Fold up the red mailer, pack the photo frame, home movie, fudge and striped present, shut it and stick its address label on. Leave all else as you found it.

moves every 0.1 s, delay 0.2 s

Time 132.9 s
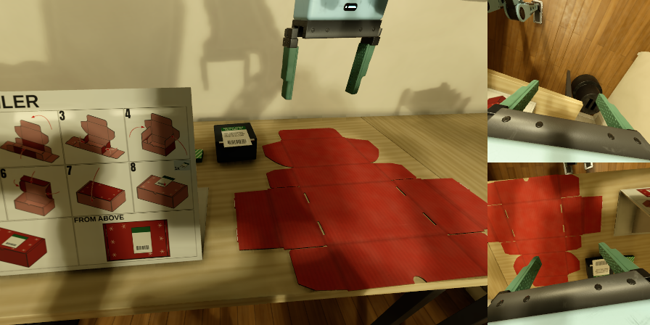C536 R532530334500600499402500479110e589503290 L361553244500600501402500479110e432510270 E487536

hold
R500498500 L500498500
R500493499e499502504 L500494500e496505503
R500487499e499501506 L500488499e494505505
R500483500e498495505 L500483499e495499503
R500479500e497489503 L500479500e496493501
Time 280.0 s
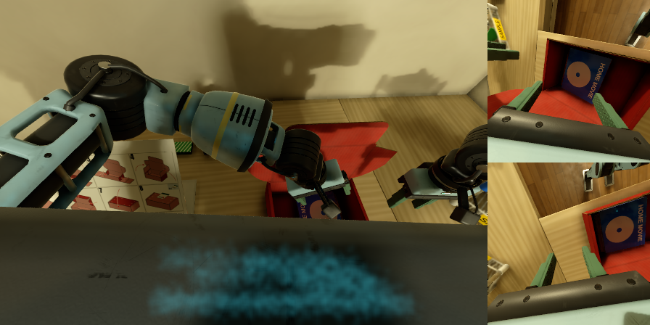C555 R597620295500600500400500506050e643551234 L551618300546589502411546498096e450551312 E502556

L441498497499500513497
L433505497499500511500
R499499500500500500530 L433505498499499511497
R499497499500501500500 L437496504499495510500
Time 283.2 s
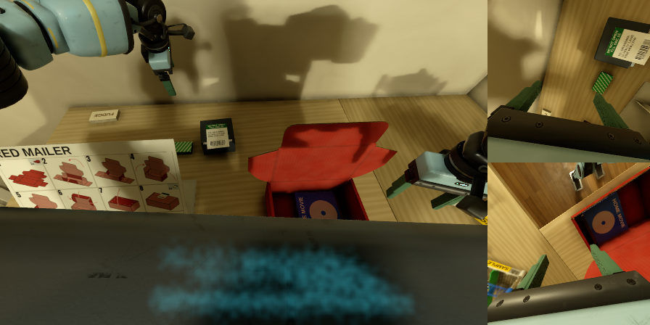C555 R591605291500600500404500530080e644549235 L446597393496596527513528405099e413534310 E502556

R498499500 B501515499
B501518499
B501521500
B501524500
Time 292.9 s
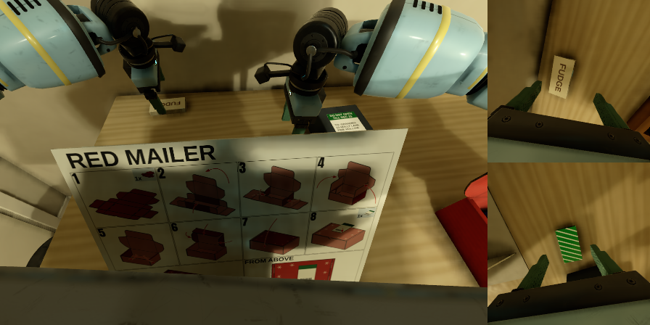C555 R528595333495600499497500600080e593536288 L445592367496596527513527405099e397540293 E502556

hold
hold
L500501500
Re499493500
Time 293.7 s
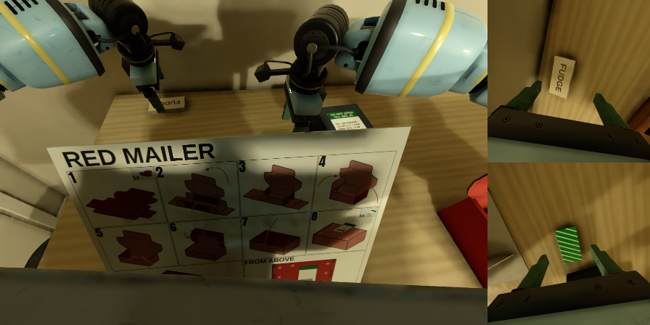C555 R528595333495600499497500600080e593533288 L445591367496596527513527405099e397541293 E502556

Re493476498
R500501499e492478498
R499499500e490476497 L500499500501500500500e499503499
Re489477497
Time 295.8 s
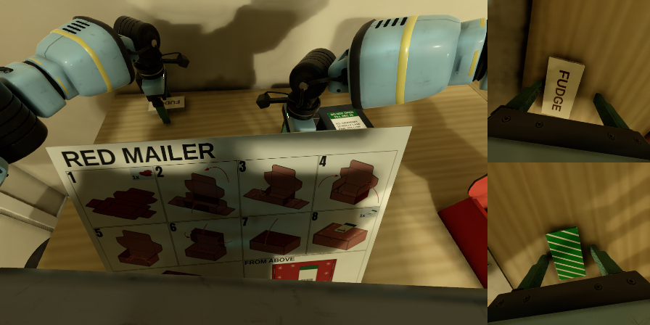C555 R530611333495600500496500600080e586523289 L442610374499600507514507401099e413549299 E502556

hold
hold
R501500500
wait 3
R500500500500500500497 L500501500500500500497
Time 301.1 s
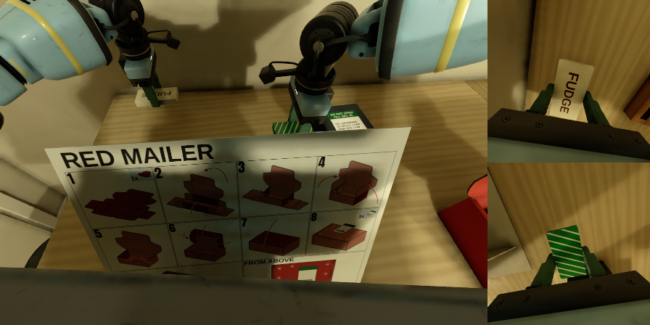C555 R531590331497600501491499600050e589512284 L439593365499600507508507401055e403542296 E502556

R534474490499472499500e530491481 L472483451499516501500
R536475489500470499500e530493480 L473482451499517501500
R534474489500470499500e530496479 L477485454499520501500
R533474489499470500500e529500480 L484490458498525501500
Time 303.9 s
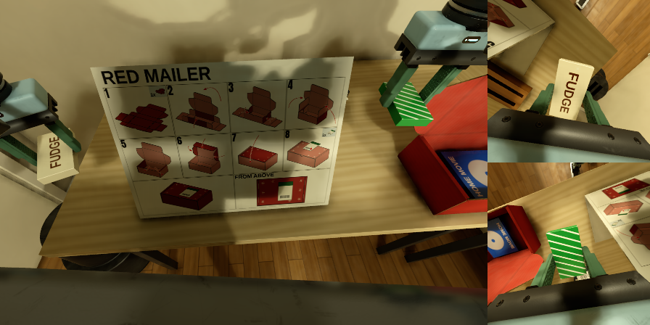C555 R569561318500600500400500504050e621511264 L414578306500600501411500454055e358538257 E502556

B464494500
B475496500
B488498500
B497499500
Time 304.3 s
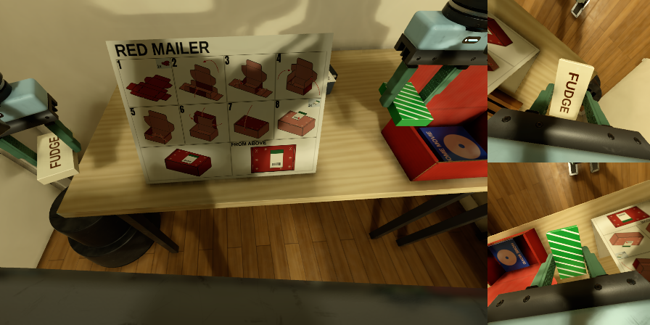C555 R569561318500600501400500504050e621511263 L414577306500600501411500454055e358538255 E502556

B501497500
B502495501
B501492501
B500489501
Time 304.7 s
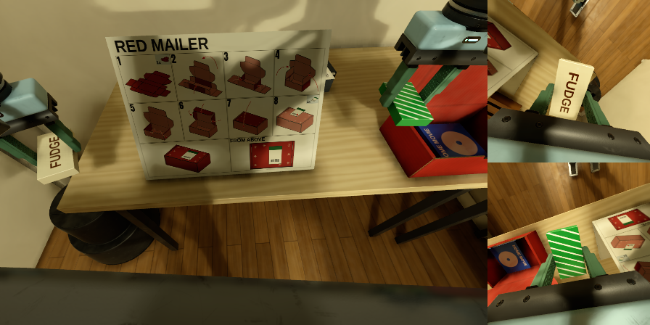C555 R569561318500600500400500504050e621511260 L414578305500600500411500454055e359537253 E502556

B500487501
B501485502
B501482502
B502480502
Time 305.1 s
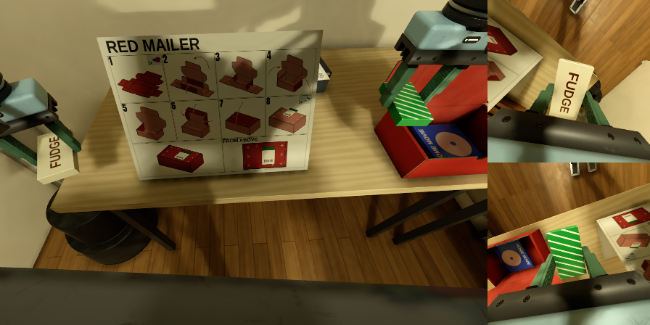C555 R569561318500600500400500504050e620511261 L414578305500600501411500454055e358538253 E502556

B502478502
B502476503
B502474503
B502472503
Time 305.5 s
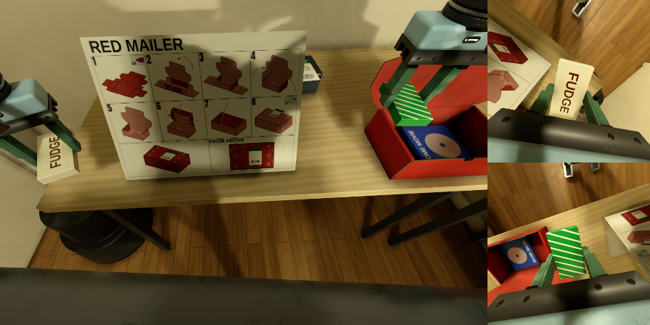C555 R569561318500600500400500504050e620511261 L414578305500600500411500454055e357537253 E502556

B503470503
B503468504
B503467504
B503466504
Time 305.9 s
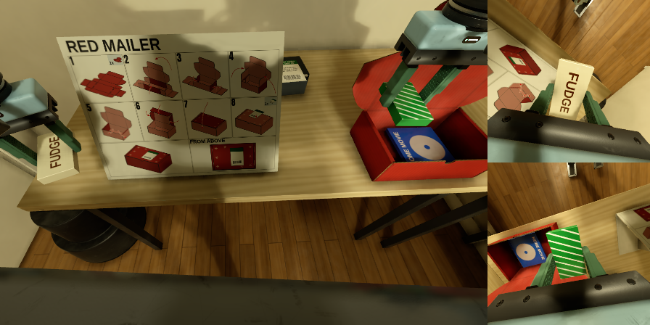C555 R569561318500600500400500504050e620511261 L414578305500600501411500454055e357538253 E502556

B503464504
B503463504
B503463504
B504462504
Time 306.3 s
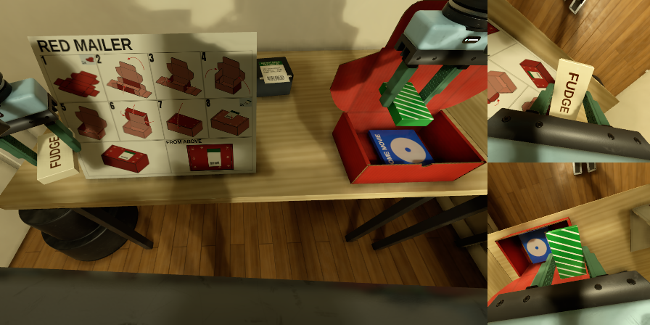C555 R569561318500600500400500504050e619511261 L414578305500600501411500454055e357538253 E502556

B504461505
B504461505
B503461504
B503461504
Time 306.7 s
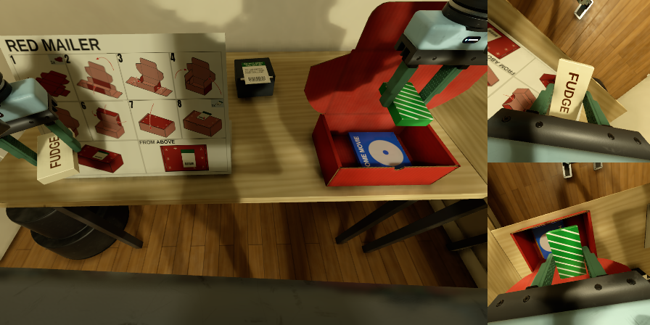C555 R569561318500600500400500504050e621511261 L414578305500600501411500454055e359538253 E502556

B503461504
B504461505
B504461505
B503462504
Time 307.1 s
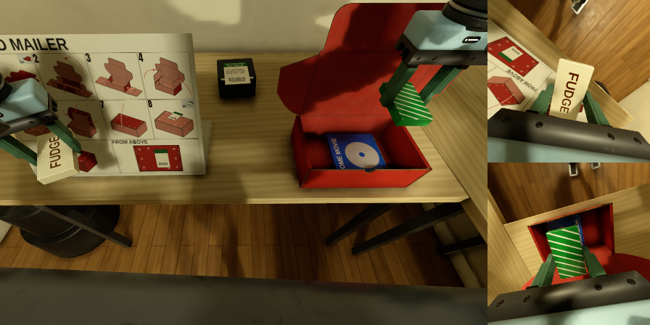C555 R569561318500600500400500504050e619511261 L414578305500600501411500454055e356538253 E502556

B503463504
R500499499 B503464504
B503465504
B503466503
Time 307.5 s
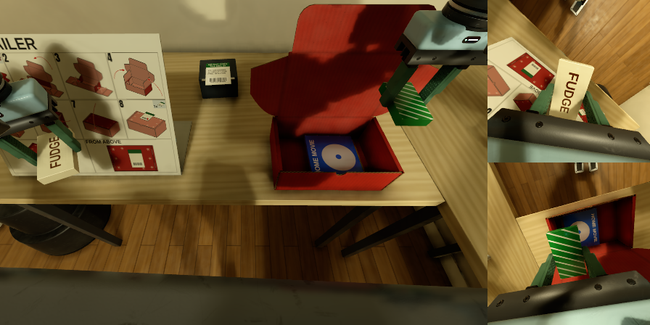C555 R569561318500600500400500504050e619511261 L414578305500600501411500454055e357538253 E502556

B503468503
B503470504
B503471504
B502473503
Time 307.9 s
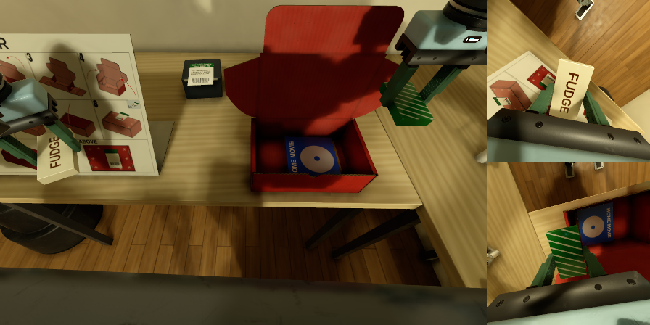C555 R569561318500600500400500504050e621511261 L414578305500600501411500454055e358538253 E502556

B502475502
B502477502
B502479503
B502481503
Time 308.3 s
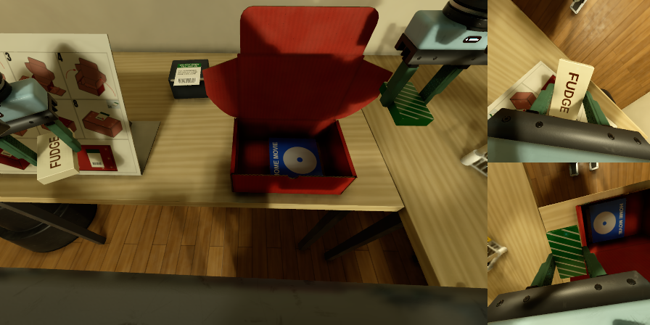C555 R569561318500600500400500504050e620511261 L414578305500600501411500454055e357538253 E502556

B501483502
B501486501
B501489501
B501491501
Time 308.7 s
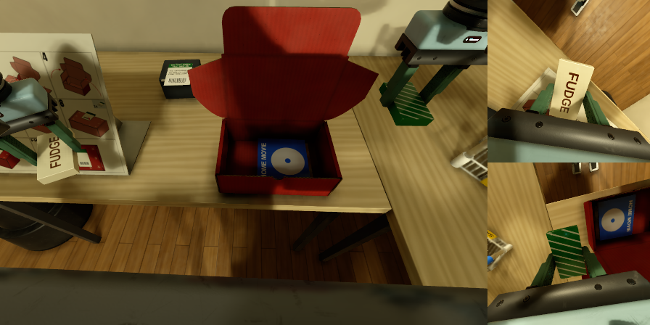C555 R569561318500600500400500504050e620511261 L414578305500600500411500454055e358537253 E502556

B501494501
B500496500
hold
hold
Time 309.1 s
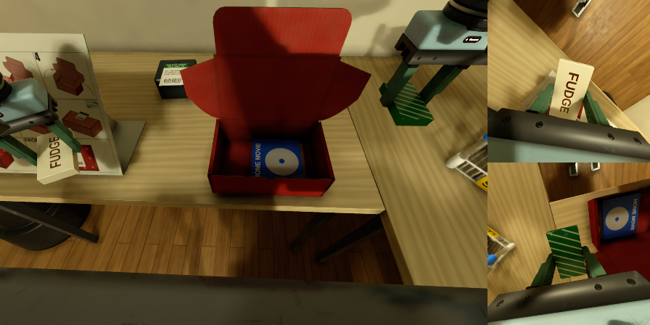C555 R569561318500600500400500504050e621511261 L414578305500600501411500454055e358537253 E502556

hold
hold
hold
hold
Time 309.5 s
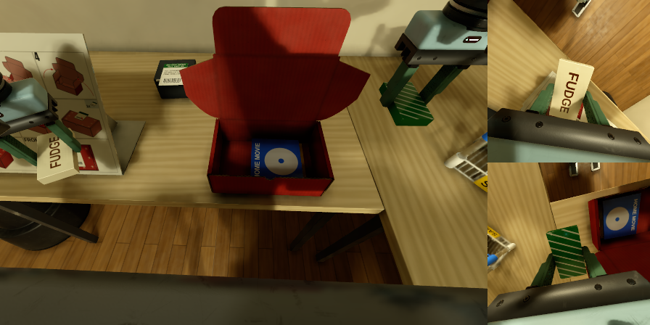C555 R569561318500600500400500504050e621511261 L414578305500600501411500454055e359538253 E502556

L525501504500504500500
L551502509500509500500
L562503511500511500500
L561503510500510500500e533497547
L559502509500510500500e539496546
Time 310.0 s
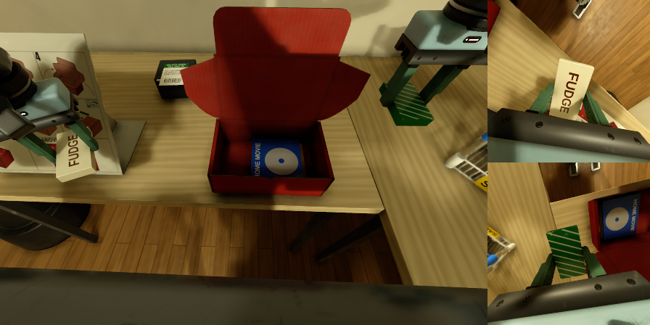C555 R569561318500600500400500504050e621511261 L425578307500600500408500460055e364538262 E502556

L559502510500510500500e542498543
L559503510500510499500e545500539
L559503510500511499500e548500535
L559503509500511500500e549500531
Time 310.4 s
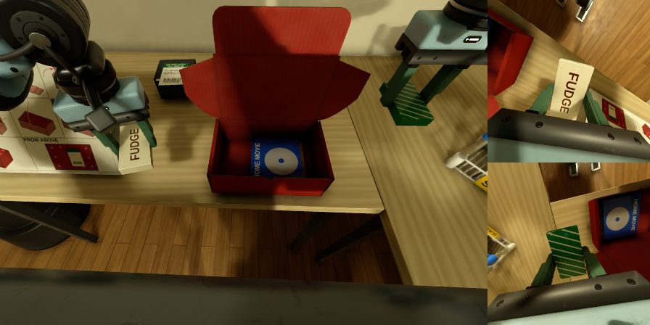C555 R569561318500600500400500504050e621511261 L451579311499600500403499474055e381537282 E502556

L559502510500510500500e552499527
L559503510500510500500e555500523
L559503510500510499500e555498518
L558505509501510499500
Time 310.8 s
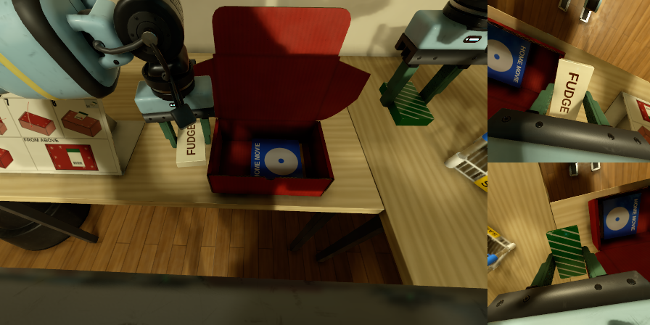C555 R569561318500600500400500504050e621511261 L477581315499600500400499490055e403537296 E502556

L553508508501509500500
L540521505500505500500
L526535502
L515538500
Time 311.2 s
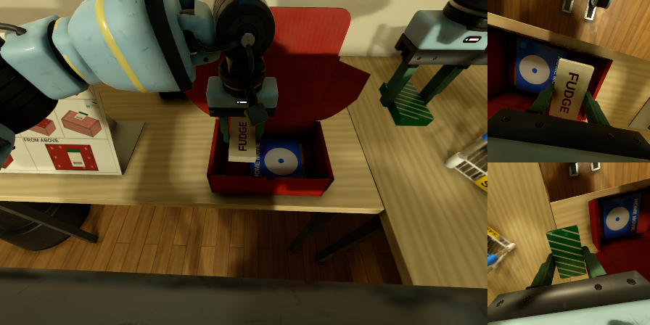C555 R569561318500600500400500504050e621511261 L500583317499600500400499504055e428537302 E502556

L510533500
L505525500
L501518500501500500507
L500510500
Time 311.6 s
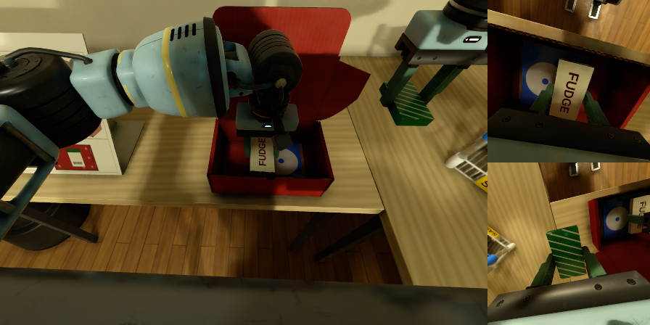C555 R569561318500600500400500504050e621511261 L511597318499600499400499506055e436545302 E502556

hold
hold
hold
hold
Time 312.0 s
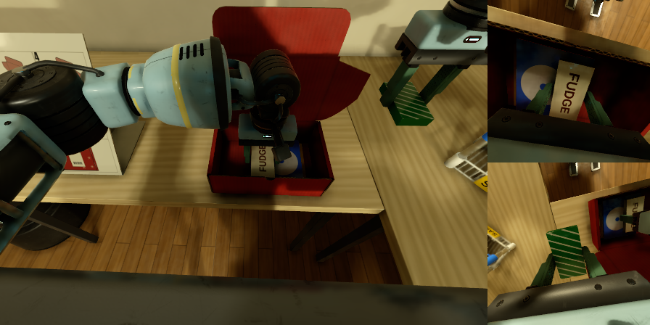C555 R569561318500600500400500504050e621511261 L512603318500600500400499506062e436547302 E502556

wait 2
L500487501
L498472501
L493459501
L485454500499499499500
L471461498499492496500
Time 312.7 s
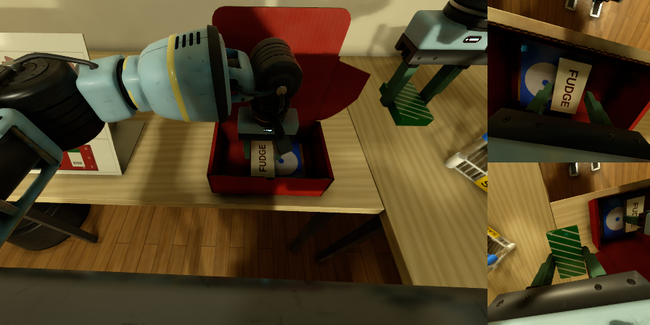C555 R569561318500600500400500504050e621511261 L512597318500600500400500506062e436544302 E502556

L458474497498484493500
L451480497498480491500
R496502500 L452482497498479491500
R477513498500501500500 L462488499496479492500
